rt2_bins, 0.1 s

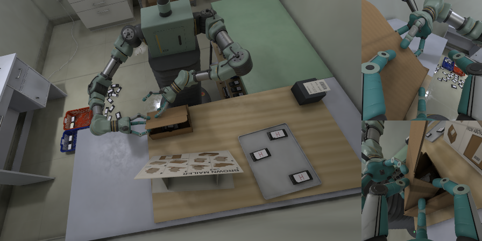R 521 -197 974, -7 93 -36, 43 -30 -85, 55, tips 0 -37 147, 30 17 147, -29 17 147. L 437 -156 987, 39 -85 -36, -57 -53 62, 119, tips 0 68 146, 59 -33 147, -59 -34 147. Base. Camera 924 43 1785, -43 -7 -90, 12 98 -13

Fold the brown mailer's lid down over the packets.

0 128 125 129 128 128 128 160 128 128 128 128 128 128 128 128 128 128 128 128 128 128 128 39 128 128 128 128 128 128 128 128 128 128 128 128
